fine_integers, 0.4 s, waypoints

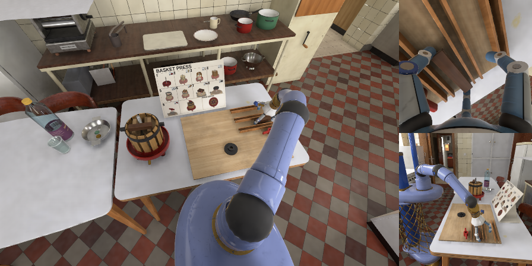R 612 -405 37, 33 2 -94, 53 -83 16, 106, tips 0 -68 147, 44 25 147, -54 35 147. Base. Head -13 54. Camera 11 135 833, 57 -13 -81, -22 -97 0
61163,-40470,3674,28958,8744,5057,10581,0,-6790,14699,4400,2516,14678,-5363,3517,14656,0,0,0,-2254,9476

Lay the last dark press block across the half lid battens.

61135,-40459,3710,29039,8625,4944,7931,0,-4890,14699,3000,1716,14478,-3470,1453,14545,-36,15,0,-2249,9476
